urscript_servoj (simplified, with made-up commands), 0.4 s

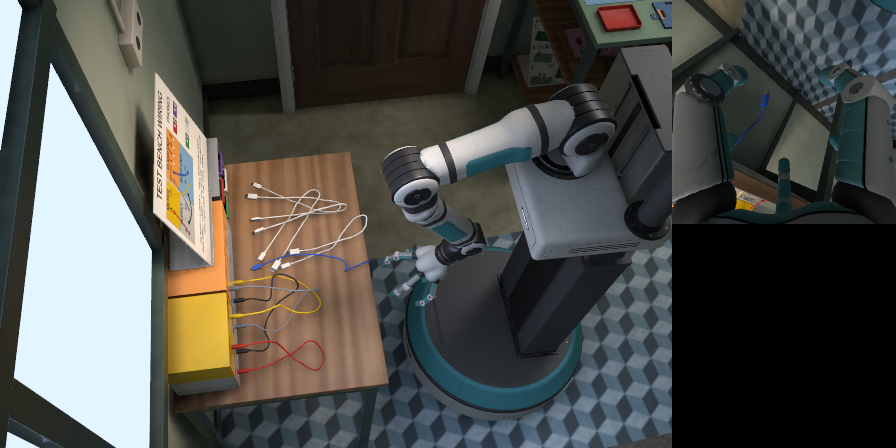R joints -9 94 120 5 -69 -75, 358 27 691, 57 1 -82, 14 99 10, 132, tips 0 -74 147, 70 -23 147, 43 60 147, -43 60 147, -72 -23 147. Torso joints 849. Base. Camera 628 781 2360, -5 -49 -87, -99 11 0
servoj([-0.1598, 1.6339, 2.1018, 0.0914, -1.2001, -1.3016])
rq_move(43)
set_thumb([0.000, -0.074, 0.147])
set_index([0.070, -0.023, 0.147])
set_middle([0.043, 0.060, 0.147])
set_ring([-0.043, 0.060, 0.147])
set_little([-0.072, -0.023, 0.147])
set_torso([0.849])
set_base([0.000, 0.000, 0.0000])

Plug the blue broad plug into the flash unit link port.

servoj([-0.0012, 1.6550, 2.0026, -0.0093, -1.1068, -1.2629])
rq_move(86)
set_thumb([0.000, -0.064, 0.147])
set_index([0.053, -0.017, 0.147])
set_middle([0.033, 0.046, 0.147])
set_ring([-0.033, 0.046, 0.147])
set_little([-0.056, -0.018, 0.147])
